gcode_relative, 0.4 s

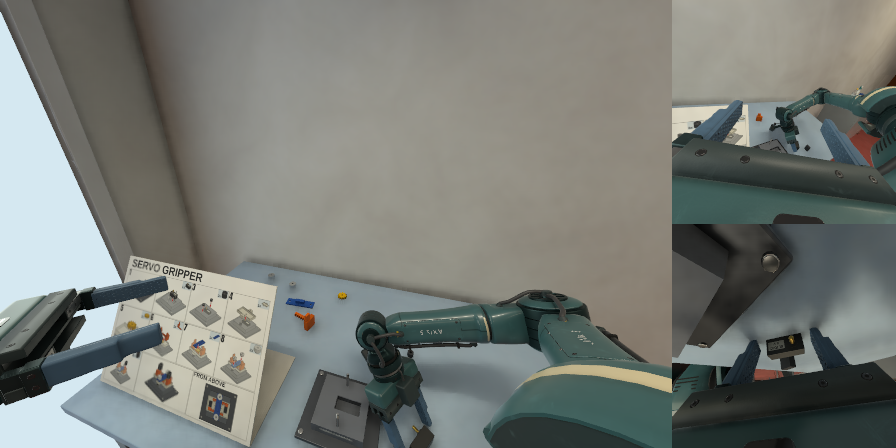R 253 -293 816, -56 -12 -82, 20 -98 1, 70. L 400 49 1164, 9 -99 -7, -99 -9 12, 110. Base. Camera 111 -44 1359, 81 -44 -39, -48 -88 0

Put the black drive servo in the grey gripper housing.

T1 G91 G1 X-0.1 Y0.0 Z-0.3 A0.0 B0.0 C0.0 S24.7
